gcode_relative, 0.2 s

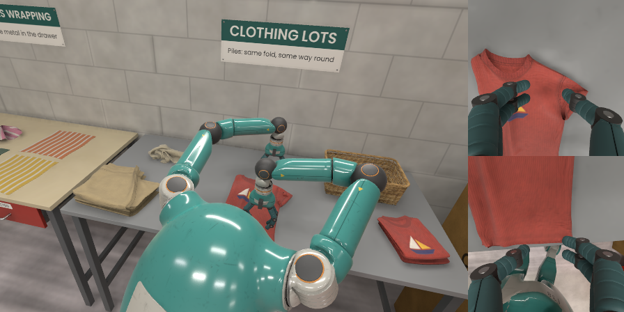R 308 41 101, 0 0 -100, 40 -92 0, 48, tips 0 -33 146, 12 32 147, -12 32 146. L 627 183 103, 0 1 -100, 40 -91 -1, 47, tips 0 33 145, 12 -32 147, -12 -32 147. Base. Camera -343 -314 828, 68 51 -52, 62 -78 4

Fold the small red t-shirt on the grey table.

T1 G91 G1 X-0.4 Y1.3 Z-22.0 A0.0 B0.0 C0.0 S48.3
T2 G91 G1 X-3.4 Y0.4 Z-22.5
